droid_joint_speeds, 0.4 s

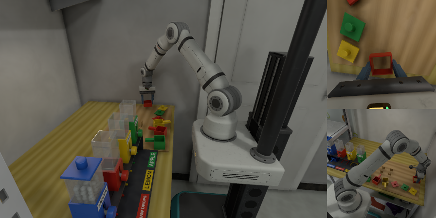R joints 47 46 91 0 43 30, 466 -433 57, -1 0 -100, 97 24 -1, 58. Torso joints 504. Base. Camera 275 688 549, 6 -90 -43, -100 -8 2

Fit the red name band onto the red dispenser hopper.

[-0.06, -0.41, 0.06, 0.00, 0.34, -0.13, 0.53, 0.000, 0.000, 0.000, 0.000]
